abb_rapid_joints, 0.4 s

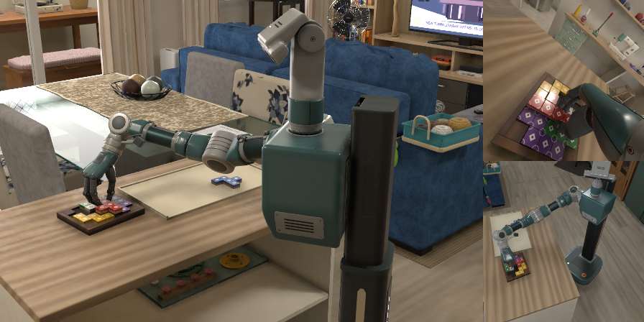R joints 66 24 -32 42 74 -86 -62, 696 -198 47, -5 3 -100, 42 91 1, 23, tips 15 27 124, 23 65 125, 6 65 125, -10 43 56, -22 42 51. Torso joints 612. Base. Camera -241 1220 788, 32 -88 -35, -94 -34 0
MoveAbsJ [66.1,24.2,-31.9,41.5,74.2,-85.6,-61.7], vmax, fine, tool0;
g_MoveTo 22.9;
Set_thumb [14.7,27.4,124.1];
Set_index [23.3,65.4,125.4];
Set_middle [6.1,65.3,124.8];
Set_ring [-9.9,42.9,55.6];
Set_little [-21.8,41.7,50.8];
Set_torso [612.3];
Set_base [0.0,0.0,0.0];

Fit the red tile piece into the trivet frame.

MoveAbsJ [65.9,23.9,-31.8,40.6,74.1,-85.1,-62.1], vmax, fine, tool0;
g_MoveTo 7.8;
Set_thumb [14.8,38.3,121.1];
Set_index [22.8,61.0,124.3];
Set_middle [5.8,59.8,122.7];
Set_ring [-10.1,42.4,56.1];
Set_little [-21.1,40.9,51.6];
Set_base [0.0,0.1,0.0];
